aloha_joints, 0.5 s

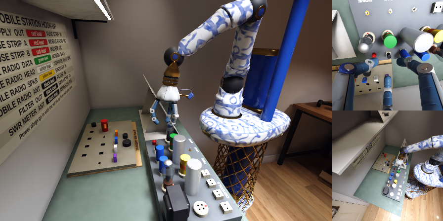R joints -59 23 -65 120 35 46 -66, 468 43 186, 16 6 -98, 75 64 16, 45, tips 0 -30 147, 26 15 147, -27 16 146. Torso joints 577. Base. Camera 756 566 497, -45 -80 -40, -88 48 3
[-1.035, 0.394, -1.131, 2.092, 0.611, 0.802, -1.158, 0.31, 0.000, -0.030, 0.147, 0.026, 0.015, 0.147, -0.027, 0.016, 0.146, 0.577, 0.000, 0.000, 0.000]

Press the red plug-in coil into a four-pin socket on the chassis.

[-0.614, 0.658, -0.992, 1.791, 0.761, 0.929, -1.198, 0.31, 0.000, -0.030, 0.147, 0.026, 0.015, 0.147, -0.027, 0.016, 0.146, 0.577, 0.000, 0.000, 0.000]
